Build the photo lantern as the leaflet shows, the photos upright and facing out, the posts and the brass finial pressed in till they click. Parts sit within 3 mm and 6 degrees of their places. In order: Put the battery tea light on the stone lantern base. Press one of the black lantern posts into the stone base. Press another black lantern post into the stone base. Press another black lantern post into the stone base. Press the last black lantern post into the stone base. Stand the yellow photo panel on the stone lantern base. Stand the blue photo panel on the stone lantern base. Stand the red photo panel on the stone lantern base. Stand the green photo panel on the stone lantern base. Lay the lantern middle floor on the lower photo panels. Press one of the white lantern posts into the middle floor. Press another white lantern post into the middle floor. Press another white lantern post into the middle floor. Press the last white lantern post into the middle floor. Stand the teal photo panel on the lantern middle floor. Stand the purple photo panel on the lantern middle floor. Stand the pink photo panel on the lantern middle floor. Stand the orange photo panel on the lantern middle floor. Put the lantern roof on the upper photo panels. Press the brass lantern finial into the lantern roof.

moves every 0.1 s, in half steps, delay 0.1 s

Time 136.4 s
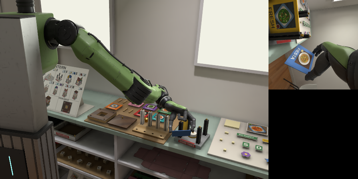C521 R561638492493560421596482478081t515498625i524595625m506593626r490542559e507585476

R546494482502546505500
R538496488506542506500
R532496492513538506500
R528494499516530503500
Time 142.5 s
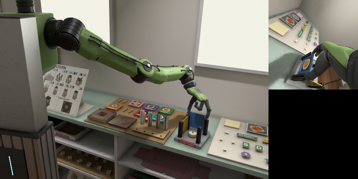C521 R586639533490598483577497437082t515498624i524596625m506593626r490542559e511577514

Rt500496500i500503500m500504500
Rt500496500i500504500m500505500
hold
Ri500502500m500505500r500499503
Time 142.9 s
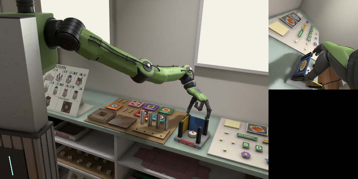C521 R586639533490598483577497437091t515493624i524600625m506597626r490542559e511577514

Rr500499505
Rr500499505
Rr500499504
hold
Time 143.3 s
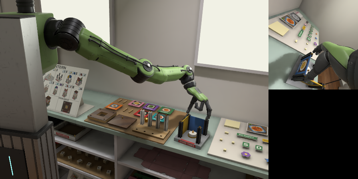C521 R586639533490598483577497437094t515492624i524602625m507601626r490541564e511577514

hold
R500480500497500501500r500500501
R495462502496502501500
R473464516496504501500t500499500
R444478534496506501500
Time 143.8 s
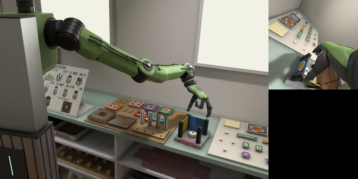C521 R585634533490598481577496436094t515492624i524602625m507601626r490540566e511577513

R413492551496504501500
R391506558498500499500
R384528555502494501500
R393546548506490502500
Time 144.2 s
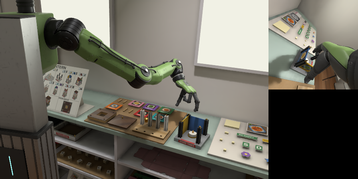C521 R569632543490597479576494435095t515491624i524602625m507601626r490540566e507584511

R418552537507488504500
R443546525504490506500
R472528514503494503500
R491510508
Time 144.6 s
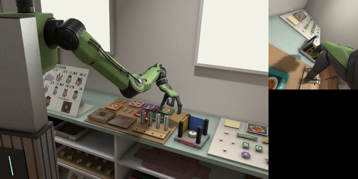C521 R550643550490598482581498441095t515491624i524602625m507601626r490540566e499595508

hold
hold
R499500502
B500500509
B500500524
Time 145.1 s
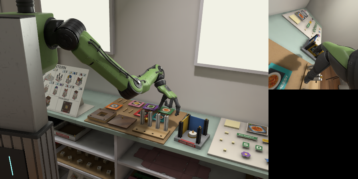C521 R550643551490598483581498442095t515491624i524602625m507601626r490540566e499595509

R499500504500500500500 B500500542
B500500556
R497498503 B500500565
B500500568
